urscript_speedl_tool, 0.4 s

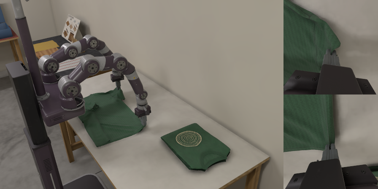R -52 1085 1508, 2 100 0, 86 -2 51, 3. L -247 1056 1955, 1 100 1, 93 -1 36, 4. Base. Camera 1137, -3 50 87, 100 6 0

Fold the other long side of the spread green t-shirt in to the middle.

speedl(in_tool([0.001, -0.053, -0.046, -0.17, -0.01, 0.02]), a=5) # right
rq_move(253) # right
speedl(in_tool([-0.015, -0.098, -0.082, -0.15, 0.03, -0.13]), a=5) # left
rq_move(250) # left
set_base([0.000, 0.000, 0.000])
